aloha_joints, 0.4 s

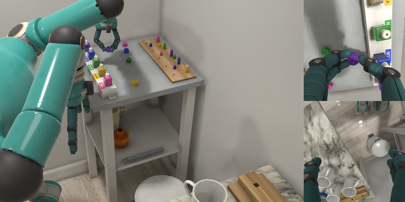R joints 135 81 -57 126 131 -106 -5, 331 -184 241, 0 0 -100, 0 100 0, 126, tips 0 -75 146, 12 74 147, -12 74 147. L joints 148 23 109 120 -113 -73 -95, 328 493 88, 1 -1 -100, -98 -18 -1, 13, tips 0 15 145, 12 -15 146, -12 -16 147. Torso joints 359. Base. Camera 504 -875 847, 1 80 -60, 100 0 2
[2.578, 0.398, 1.898, 2.097, -1.969, -1.277, -1.656, 0.11, 0.000, 0.015, 0.145, 0.012, -0.015, 0.146, -0.012, -0.016, 0.147, 2.353, 1.417, -1.002, 2.200, 2.281, -1.854, -0.095, 1.00, 0.000, -0.075, 0.146, 0.012, 0.074, 0.147, -0.012, 0.074, 0.147, 0.359, 0.000, 0.000, 0.000]

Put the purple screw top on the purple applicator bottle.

[2.591, 0.622, 1.747, 2.074, -2.043, -1.279, -1.718, 0.00, 0.000, 0.007, 0.142, 0.012, -0.010, 0.144, -0.012, -0.008, 0.144, 2.348, 1.416, -1.005, 2.202, 2.278, -1.851, -0.096, 1.00, 0.000, -0.075, 0.146, 0.012, 0.074, 0.147, -0.012, 0.074, 0.147, 0.360, 0.000, 0.000, 0.000]
